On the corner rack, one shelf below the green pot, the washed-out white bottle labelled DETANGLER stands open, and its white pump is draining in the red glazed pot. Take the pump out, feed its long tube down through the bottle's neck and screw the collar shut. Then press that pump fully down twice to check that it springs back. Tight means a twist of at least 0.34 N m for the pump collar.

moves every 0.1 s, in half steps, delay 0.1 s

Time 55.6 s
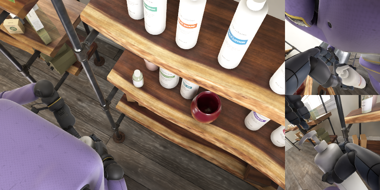C569 R431816310416554508522519596058t517505606i526579607m507579607e483781213 L423784320526593475444536575046t517491605i526429607m507429607e336780344

L507526489498500498500
L512538485498500498500
L514548484
L514544486
L510534487
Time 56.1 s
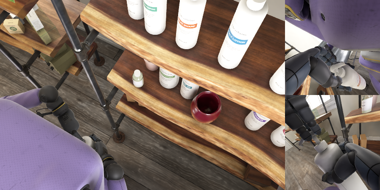C569 R431816310416554508522519596058t517505606i526579607m507579607e483781213 L426792317527592474445538574046t517491605i526429607m507429607e335783340

L505520491
L503512494t500495500i500505500m500505500
hold
Lt500495500i500505500m500505500
Lt500496500i500506500m500506500
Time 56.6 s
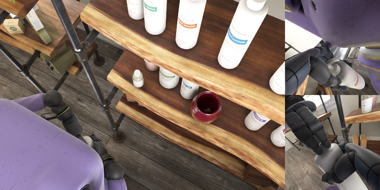C569 R431816310416554508522519596058t517505606i526579607m507579607e483781213 L428798316527592474445538574040t517488605i526433607m507433607e336784337

Lt500496500i500506500m500506500
Lt500496500i500506500m500506500
Lt500496500i500506500m500506500
Lt500496500i500506500m500506500
Lt499496500i500500499m500506500
